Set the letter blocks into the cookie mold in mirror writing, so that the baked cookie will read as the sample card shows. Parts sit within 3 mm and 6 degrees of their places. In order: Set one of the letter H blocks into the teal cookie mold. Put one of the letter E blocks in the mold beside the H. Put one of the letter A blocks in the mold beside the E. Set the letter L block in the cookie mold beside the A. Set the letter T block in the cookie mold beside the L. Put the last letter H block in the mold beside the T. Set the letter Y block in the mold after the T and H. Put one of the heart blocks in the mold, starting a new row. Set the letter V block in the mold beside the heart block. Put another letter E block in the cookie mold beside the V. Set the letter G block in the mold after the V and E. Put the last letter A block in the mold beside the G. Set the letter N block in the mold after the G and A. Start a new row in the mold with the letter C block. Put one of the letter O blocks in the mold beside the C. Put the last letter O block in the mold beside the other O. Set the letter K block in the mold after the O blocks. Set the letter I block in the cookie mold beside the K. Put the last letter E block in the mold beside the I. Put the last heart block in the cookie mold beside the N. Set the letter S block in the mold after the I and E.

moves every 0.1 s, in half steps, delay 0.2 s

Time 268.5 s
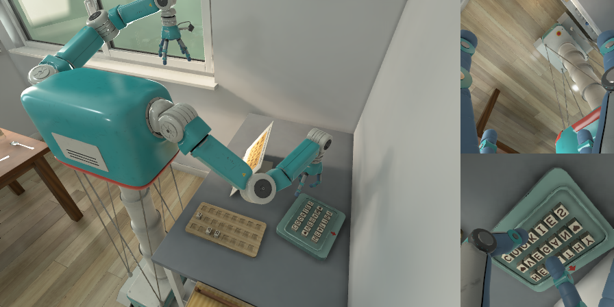C541 R578682419500600500578500438028t500480623i596500609m500521623r408500612e521644376 L439589517500600500592500462126t500573623i573500623m500427623r427500623e370560520

hold
hold
hold
hold
hold
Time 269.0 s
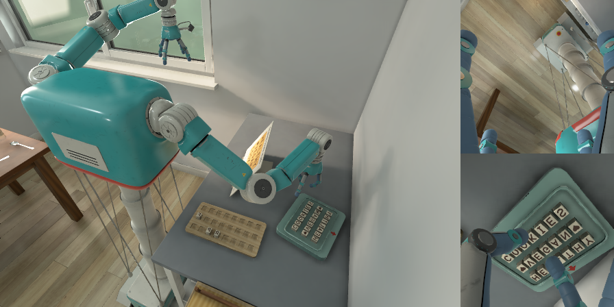C541 R578682419500600500578500438028t500480623i596500609m500521623r408500612e521644376 L439589517500600500592500462126t500573623i573500623m500427623r427500623e370560520

done
